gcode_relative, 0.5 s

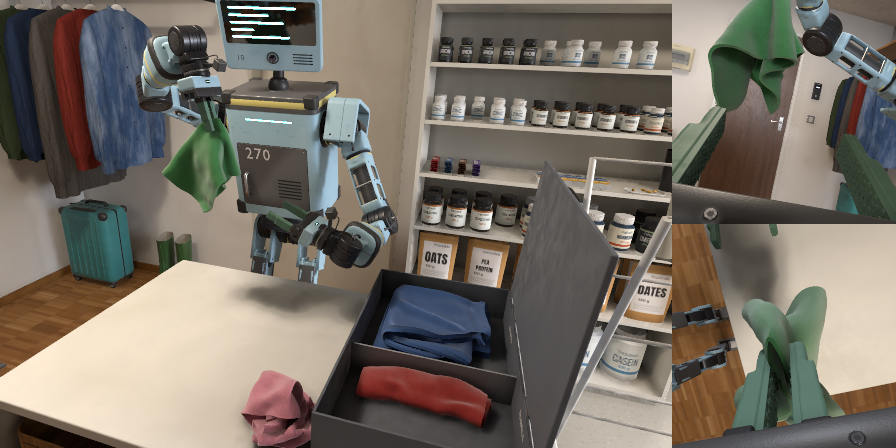R 476 24 1300, 1 26 -97, 100 0 1, 11. L 437 193 1087, -1 -91 40, -100 1 0, 85. Base. Camera 1455 673 1467, -89 -28 -35, -31 95 4

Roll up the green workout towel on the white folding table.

T1 G91 G1 X-6.5 Y-44.0 Z19.6 A-7.7 B-0.1 C0.0 S6.2
T2 G91 G1 X25.9 Y-17.3 Z-22.0 A-8.9 B0.2 C0.7 S102.5
